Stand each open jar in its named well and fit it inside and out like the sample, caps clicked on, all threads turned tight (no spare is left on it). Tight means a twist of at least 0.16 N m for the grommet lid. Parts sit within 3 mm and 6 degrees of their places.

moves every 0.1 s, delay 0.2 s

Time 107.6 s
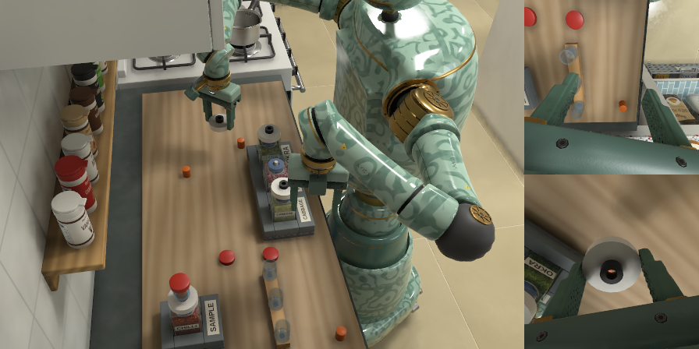C545 R471724518500600500409500542058e483659590 L527700424500600500600500494070e582664381

R524486478500456500500
R524489478500455500500
R523491478500456500500
R523493478500456500500
R523495477500456500500
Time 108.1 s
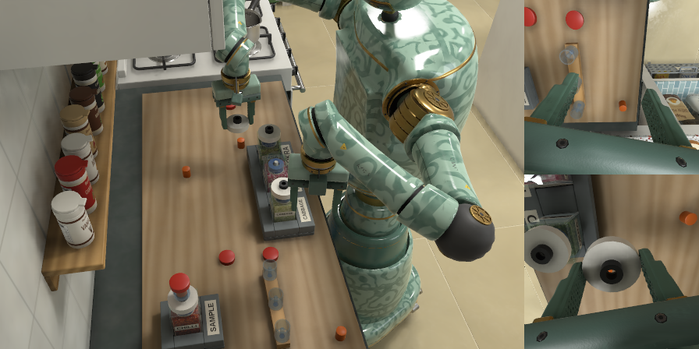C545 R484716506500600500408500462058e484650579 L527700424500600500600500494070e582664381

R523497477500456499500
R523498478500456499500
R523499478500456500500
R523502478500455500500
R524505478500455500500e504504475
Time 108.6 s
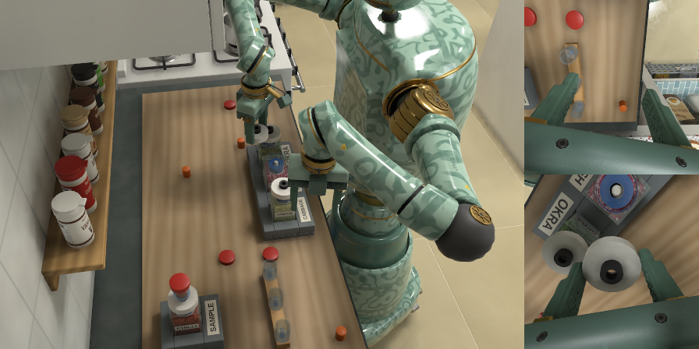C545 R497714495500600501465501406058e486646566 L527700424500600500600500494070e582664381

R521509480499461500500e504506477
R515514485499471500500e503507481
R509512491500481500500e502507487
R505506497e500505495
Re500502498
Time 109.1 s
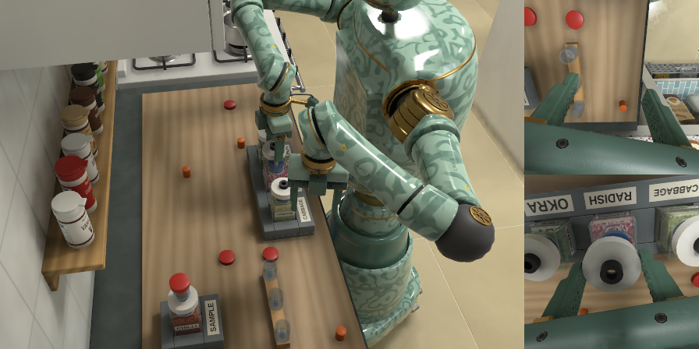C545 R507719485500600500532500405058e488648554 L526700424500600500600500494070e582664381

hold
hold
R500505500
R500510500
R500511501
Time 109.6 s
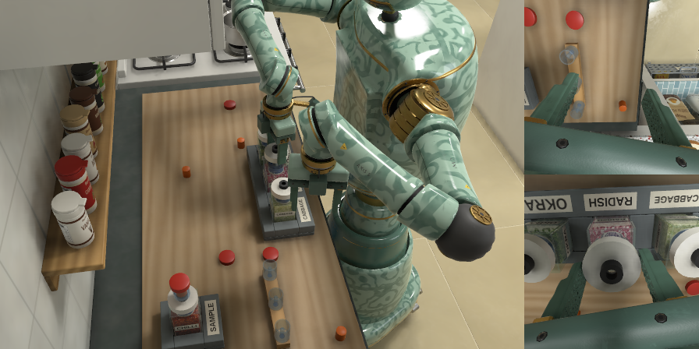C545 R508720484500600500536500407058e489649552 L527700424500600500600500494070e582664381

R500508501
hold
hold
hold
R501500500499511500500
R501501500499530500500
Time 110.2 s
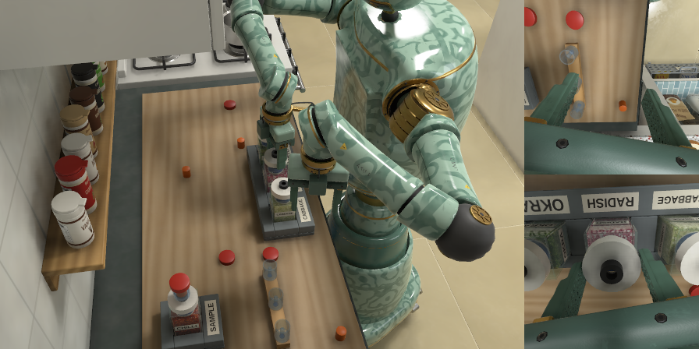C545 R507724484500600501535500406058e488651552 L527700424500600500600500494070e582664381

R501501500500545500500
R501501500500550500500
R500501500499550500500
R500501500499550500500
R500501499499551500500
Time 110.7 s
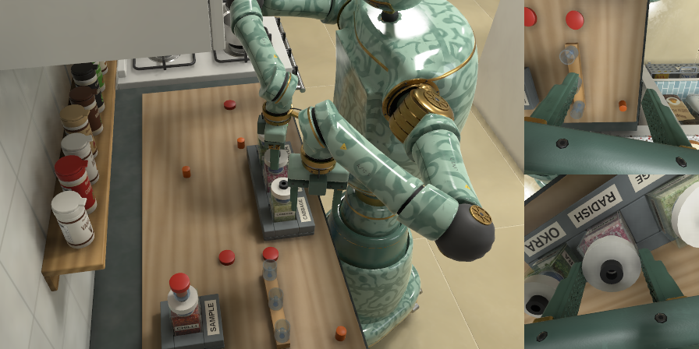C545 R508724484500600501479501402058e488653552 L527700424500600500600500494070e582664381

R500501499499551500500
R500501499499551500500
R500500500499551500500
R500500500499551500500
R500501500500550500500
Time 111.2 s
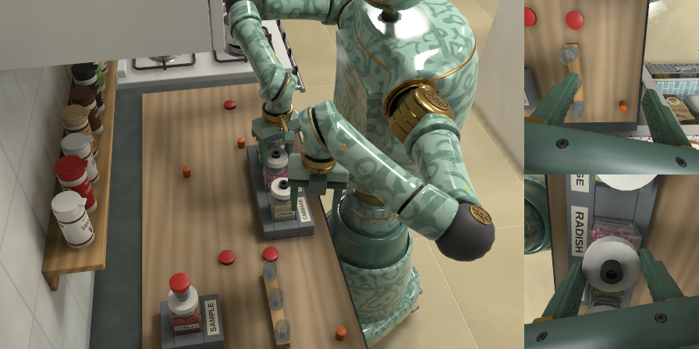C545 R508724484500600500409500458058e487657552 L527700424500600500600500494070e582664381

R500501500500551500500
R500501499500551500500
R500501500500551500500
R499501500499550500500
R499501500499550500500
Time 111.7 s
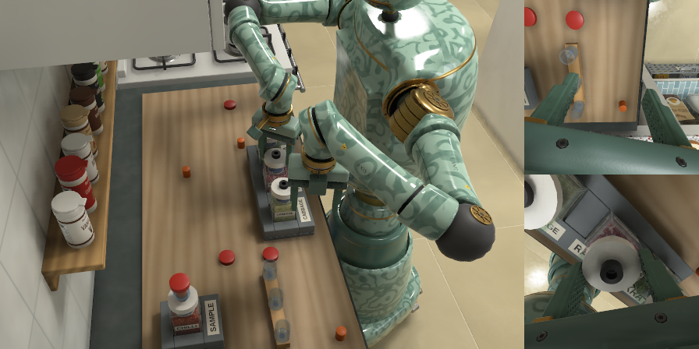C545 R508724484500600500413500549058e486661553 L527700424500600500600500494070e582664381

R499501500500550500500
R499501500500551500500
R500501500499551500500
R500501500499551500500
R499501500499550500500
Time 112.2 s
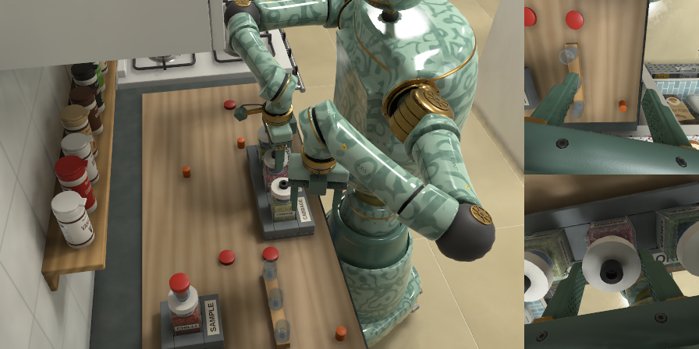C545 R508724484500600500487500599058e485667553 L527700424500600500600500494070e582664381

R499501500499550500500
R499501500499550500500
R499501500499551500500
R499501500499551500500
R499501500500551500500
